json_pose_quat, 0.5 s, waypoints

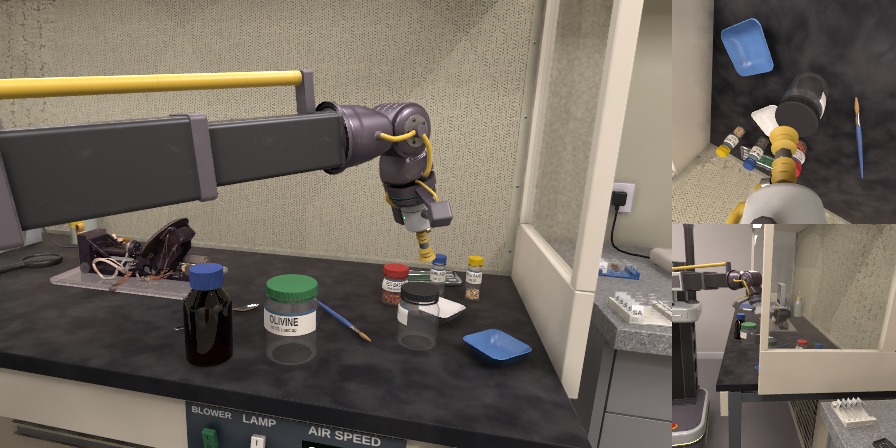R 662 534 150, 27 24 -93, -79 -50 -36, 40. Camera 613 -92 337, -13 97 -22, 99 14 3
{"arm": {"position": [0.662, 0.534, 0.150], "rotation": [0.172, -0.863, 0.471, -0.065], "gripper": 0.040}}

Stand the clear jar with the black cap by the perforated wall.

{"arm": {"position": [0.657, 0.563, 0.122], "rotation": [0.092, -0.902, 0.419, -0.040]}}
